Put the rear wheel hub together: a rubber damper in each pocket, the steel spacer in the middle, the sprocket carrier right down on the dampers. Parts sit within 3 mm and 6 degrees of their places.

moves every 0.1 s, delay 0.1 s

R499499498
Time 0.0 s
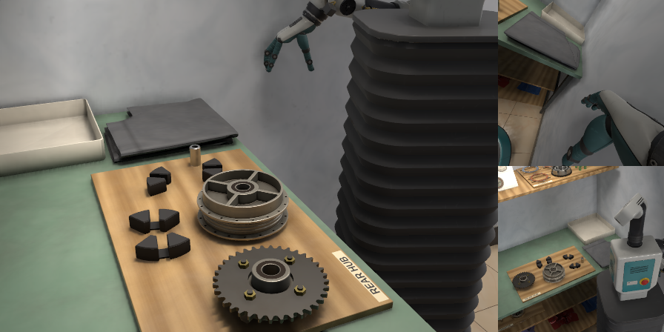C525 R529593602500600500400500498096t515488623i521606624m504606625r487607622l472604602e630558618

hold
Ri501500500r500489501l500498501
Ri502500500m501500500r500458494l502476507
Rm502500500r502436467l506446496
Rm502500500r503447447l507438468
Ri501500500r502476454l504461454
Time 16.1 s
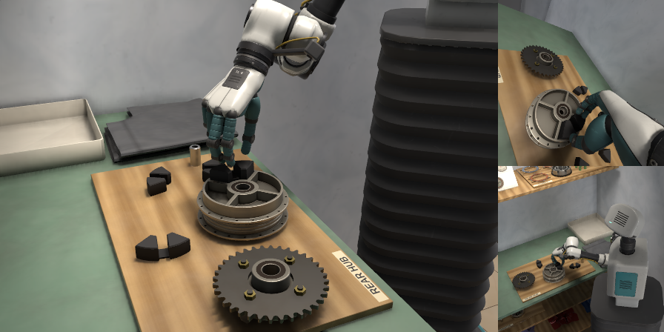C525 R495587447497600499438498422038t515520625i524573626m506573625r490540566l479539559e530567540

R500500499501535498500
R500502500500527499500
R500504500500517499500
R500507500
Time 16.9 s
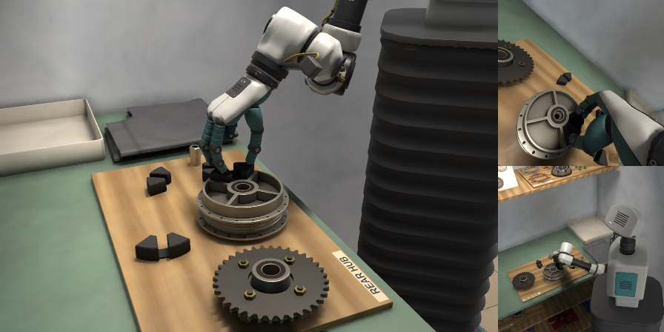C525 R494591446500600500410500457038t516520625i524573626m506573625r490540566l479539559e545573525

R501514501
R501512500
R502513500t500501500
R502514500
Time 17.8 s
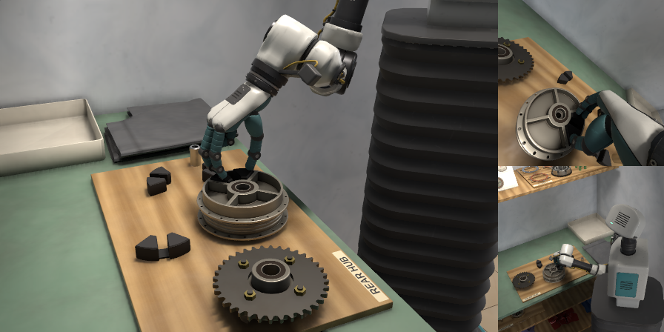C525 R494593446500600499409499458039t514519624i524573625m506573625r490540566l479539559e545573526

Rt501503501
R502508501t501496501i500508500m501510501
R502499501t501495501i500510500m501511501
R498491509t501492501i500510500m501512501
R491486524t501491500
R485489539500500501500t500497500i500499500m500502500
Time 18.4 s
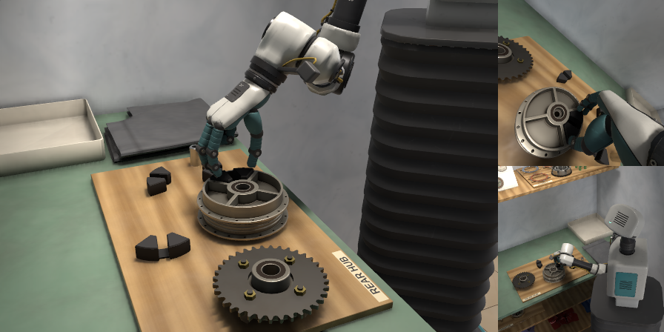C525 R493592448501600500409500458054t515514625i524582625m507583626r490540566l479539559e544573527

R482500549t500500499i500497500m499497499
R482511548t499502500m499495499
R484518543
R488520532m500498500
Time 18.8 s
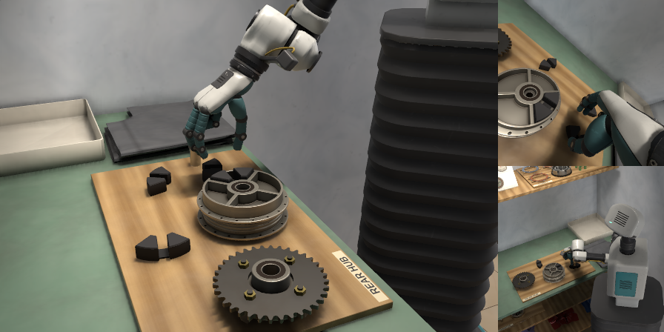C525 R486593466500600500409500458052t515513624i524580625m506581625r490540566l479539559e527564551

R493519522
R497514511
R499509504
hold
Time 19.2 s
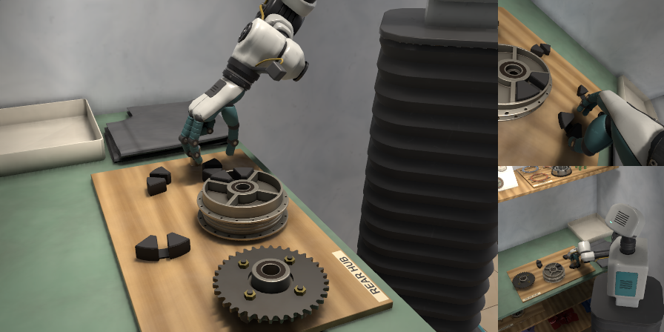C525 R483600475500600500409500458051t515514625i524580625m506580625r490540566l479539559e519553565

R500501499
hold
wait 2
R500504499500501500500t500505500i500495500m500495500
R500510499
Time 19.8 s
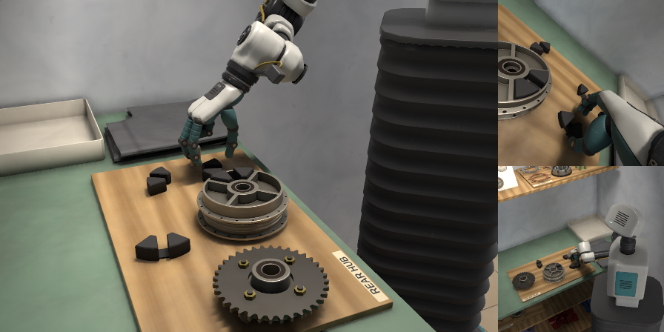C525 R483601475500600500409500458051t515514625i524580625m506580625r490540566l479539559e520553565

R500513499i500495500m500495500
R500512499t500504500i500495500m500495500
R500508499t500505500i500495500m500495500
R501505500i500501500m500495500
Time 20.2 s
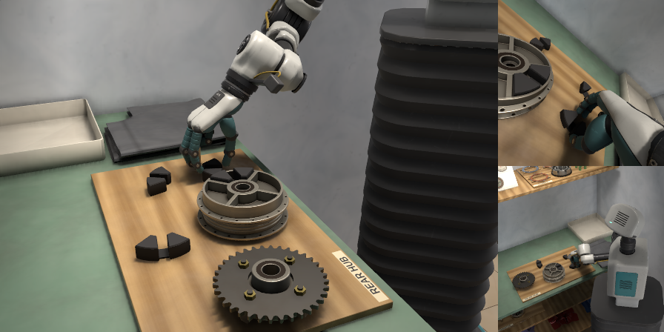C525 R482606475500600499409500458039t515519625i524574625m506573625r490540566l479539559e523557564

Rt500499500m500495500
R501500499i500502500m500495500
Rm500495500
Rt500502499m501500500
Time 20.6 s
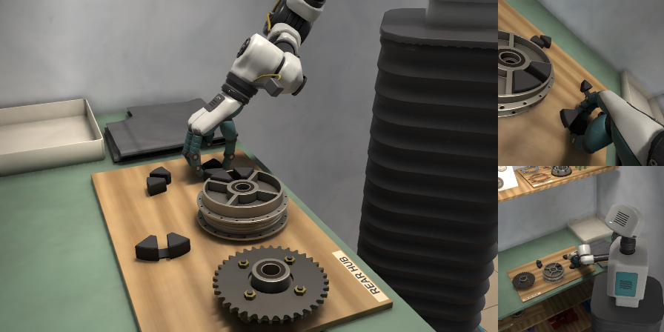C525 R482607475500600500409500458037t515519625i524575625m506567625r490540566l479539559e524557564

Rt501513497i500495499m500496498r500500499l500500499
Rt502522495i499490498m500493497r500500497l500500497
R501498499t501514498i499494499m499494498
R501496499t501514497i499493499m499492497r500500497
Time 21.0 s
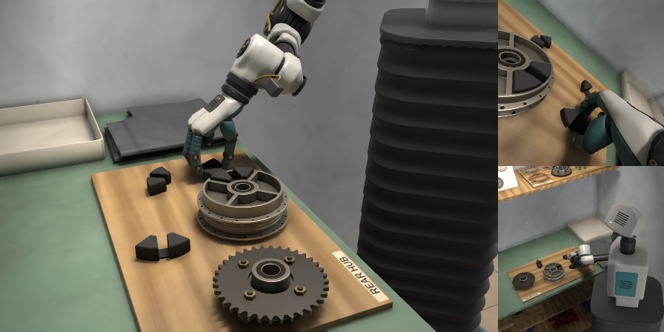C525 R482607475500600500409500458032t515523624i524573625m507567625r490540564l479539558e525558564

R501488499t501516496i499492498m499490496r500500497l501501498
R502479498t501518495i500491498l501501498
R505466493501499500500t501520495i500490498m500489496r500500497l501501498
R510457486501497500500m500489496r500500497l500500498
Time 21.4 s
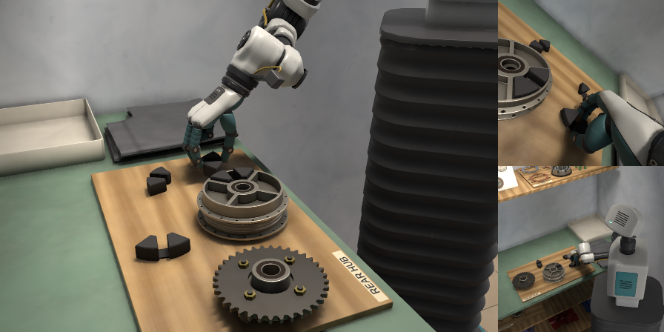C525 R483602475500600500409500458031t515524624i523572625m506567625r490540561l479540555e522555565

R517455477500495500500t502522494i499490498m500488496l500500498
R522460470500494500500r500501497l500500498
R526469465500493500500t503525492i499489498m499487495l500501498
R528475461500492500500t503527491i499488497m499486494
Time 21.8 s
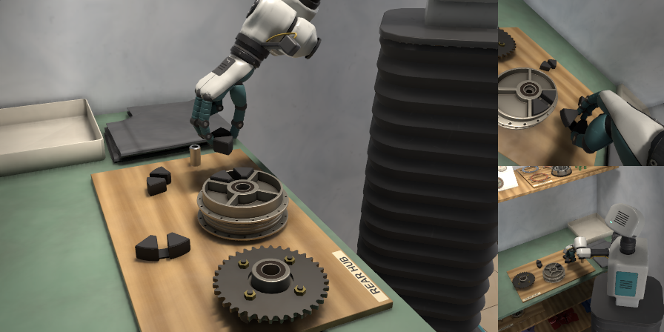C525 R489586466500600500412500453030t515524624i524572625m507566625r490541558l479540553e520557557

R530484459500492500500r499501499
R531490459501491500500m499485494l500501499
R530499461501492500500
R526506466500492500500t503526492i499489498r500502499
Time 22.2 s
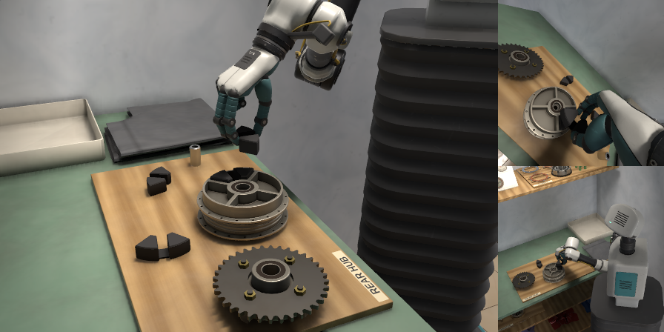C525 R500580450500600500418500443029t515525624i524571625m507566625r490542557l478542551e540572532

R518514476500495500500
R511516486500497500500
R505514494
R502510499
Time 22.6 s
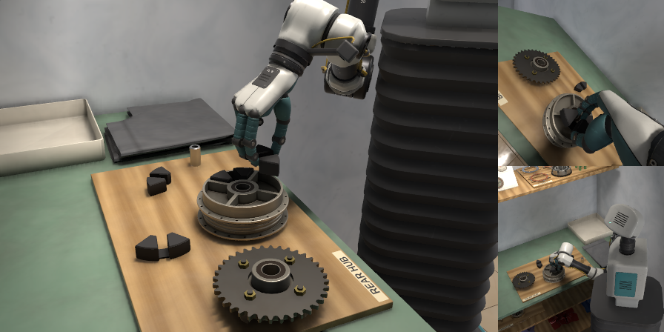C525 R506586442500600501422501438029t515525624i524571625m507566625r490543556l478542551e554575521

R501506500499500500500
R501502500
R502500500
hold
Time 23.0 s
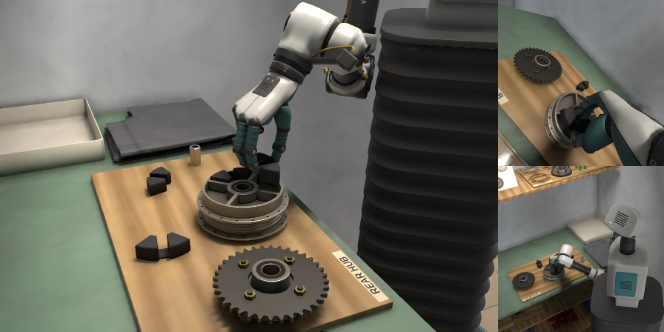C525 R506589441500600500422500438029t515525624i524571625m507566625r490543556l478542551e555575522

R501499500
hold
hold
hold
R501501501500499500500
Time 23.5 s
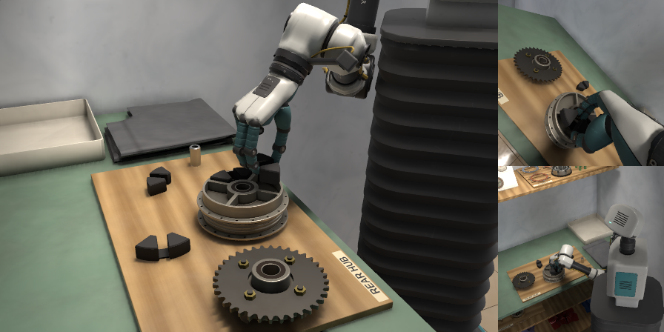C525 R506589441500600500422500438029t515525624i524571625m507566625r490543556l478542551e555575522

R501503502500498501500
R501505502
R501506500
R501506499
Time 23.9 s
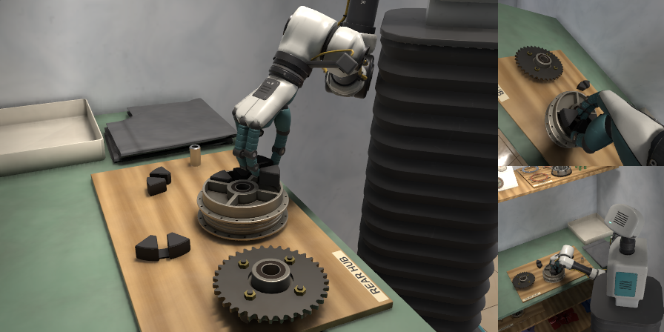C525 R506590442500600500423500436029t515525624i524571625m507566625r490543556l478542551e555575524

R501506499
R501504500
R501502500
hold
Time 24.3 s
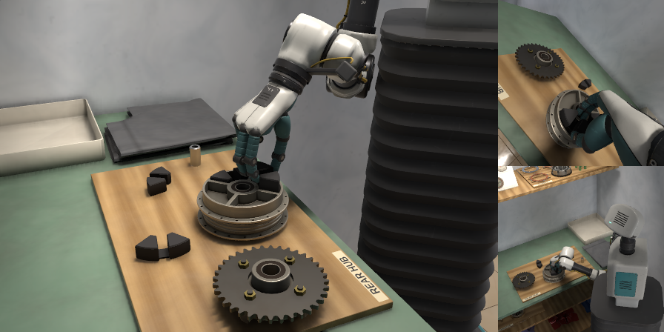C525 R506593442500600500423500437029t515525624i524571625m507566625r490543556l478542551e556575525

hold
Rt501514497i499494499m499492498
Rt500499500i500499500m500499500
Rt500498500i500502500m500502500
Rt500497500i500504500m500504500
R502500501
Rt500499500m500502500
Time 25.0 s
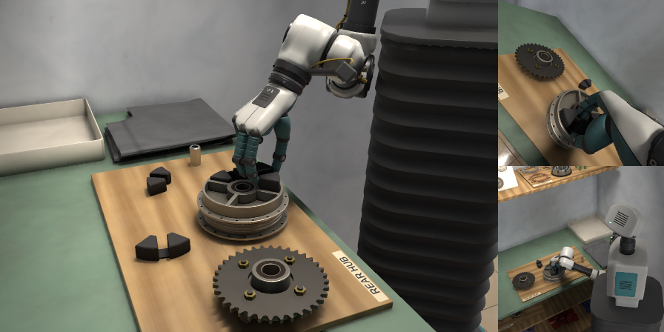C525 R506593442500600500423500437035t515521624i524574625m507569625r490543556l478542551e556575525

R501498500t500499500i500499500m500502500
R501496499i500498500
R501491499t500499500i500497500
R501485500
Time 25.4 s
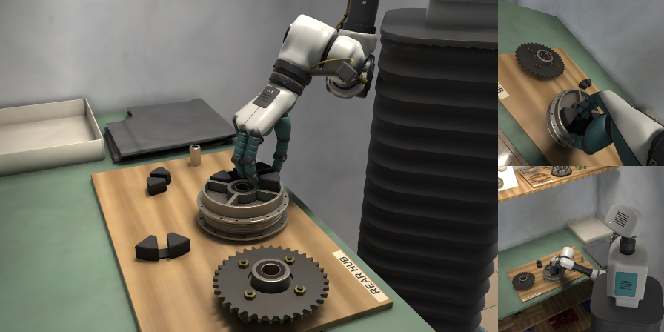C525 R506593442500600500423500437038t515520624i524575625m507571625r490543556l478542551e556575525

R501483500500497500500i500497500
R501486500500493500500i500498500m500501500r500499501l500499501
R501491499500483500500i501500500r500499502
R501496500500472500500i500501500r500498506l501498505
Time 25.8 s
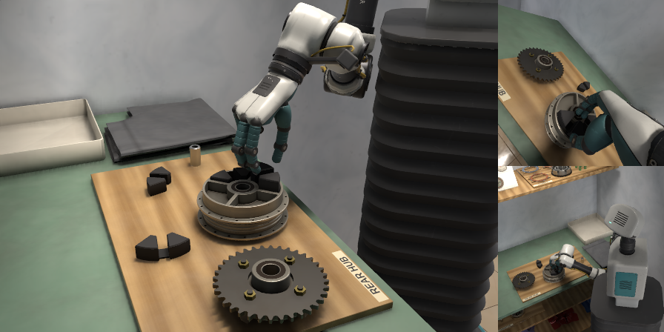C525 R506588442500600500425500434037t515520624i524572625m507572625r490543556l478542551e554575524

R502498500500464500500m499501500r500499504l500499503
R502499500500461500500r500497504l501498506
R502498499500460500500r500499505
R502498499500459500500l501499504
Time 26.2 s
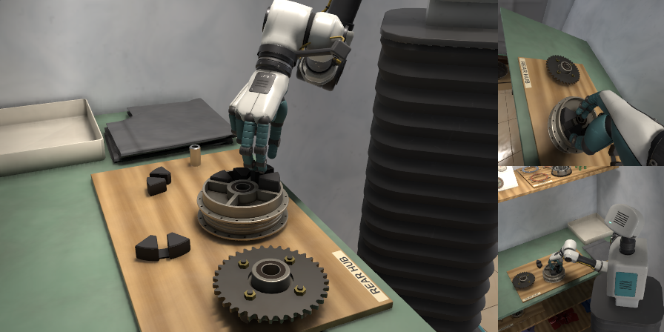C525 R507587442499600500459500409038t515520624i524573625m506573625r490541561l478540555e539572533

R503499499500460499500
R502500499500460499500
R502500499499466499500r500500501
R501502499499476499500
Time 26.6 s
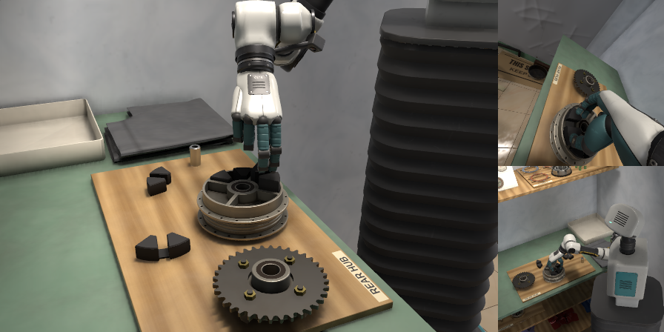C525 R507588442499600500512501401038t515520624i524573625m506573625r490540565l479539559e520561540

R502504499499487499500
R502507500500494500500
R501510500
R501513500
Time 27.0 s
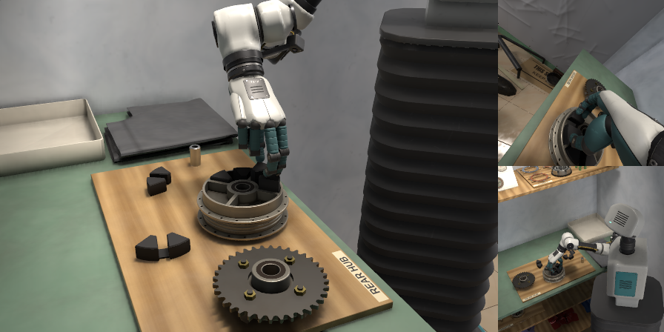C525 R507589441500600499535499406038t515520624i524573625m506573625r490540566l479539559e515558539

R500516501t500501500
R500517501i500501501
R500517501t500502500i500502501
R500515500
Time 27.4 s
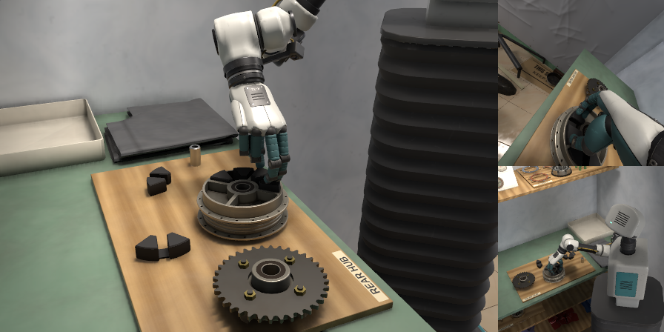C525 R507592441500600498535499407039t515519624i523572625m506573625r490540566l479539559e517559539

R500514501t500502501
R500514500
Rt500503501
Ri501502500
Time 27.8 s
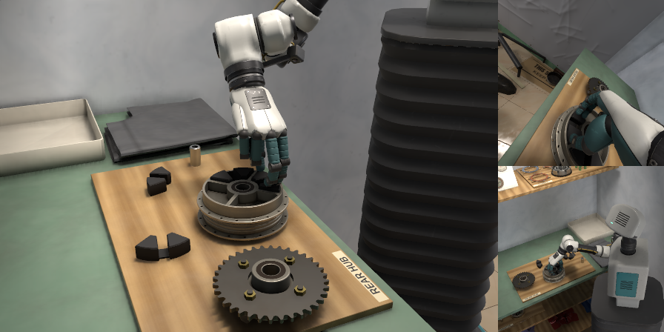C525 R507593441499600499536499407038t515520624i523573625m506573625r490540566l479539559e518560538

R499515501
hold
Rt500503500i500503501
R500513501t500496500i500509501m500506500
R500505501t500495500i500511501m500508500
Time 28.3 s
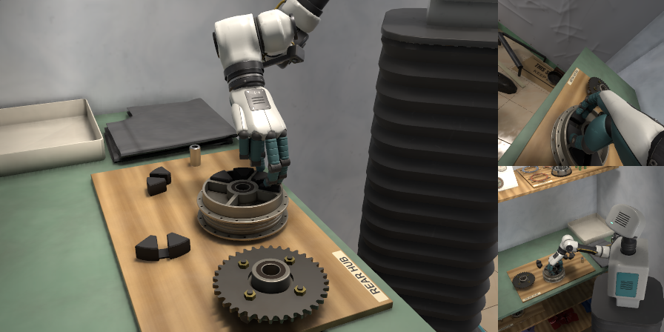C525 R507593441499600500535500407038t515520625i524573625m506574625r490540566l479539559e518561537

R498495499500501499500t499493500i500512500m500508500
R490483492500504499500t499491500i500512500m500506500
R480474483499509500500t500495500m500501500
R469477476499513501500t500499500i500498500m500498500
